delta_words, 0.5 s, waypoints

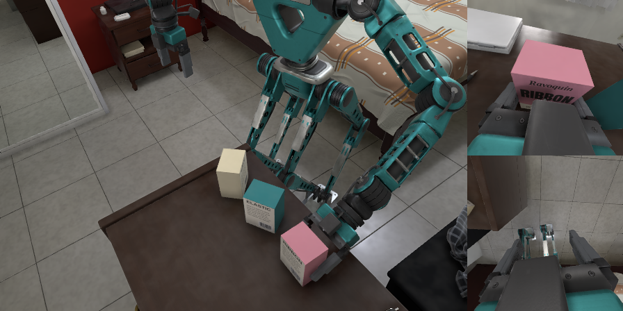R -220 538 868, 0 100 0, -72 0 69, 94. L 82 711 337, -77 42 -48, -53 0 85, 84. Camera 749, -7 73 68, 100 10 0

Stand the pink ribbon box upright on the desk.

R right 0 L down 2 tipaway 0 open 10
